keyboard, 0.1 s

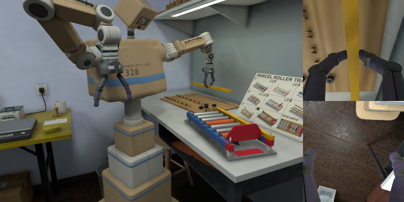R -150 182 772, 0 100 0, 75 0 66, 126, tips 0 -74 146, 0 74 147. L 453 301 1636, 1 100 1, 89 -1 47, 13, tips 0 14 145, 0 -15 146. Base. Camera 428, -1 24 97, 100 3 0

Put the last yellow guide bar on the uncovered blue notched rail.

L> a11 r5 s16 e2 x13
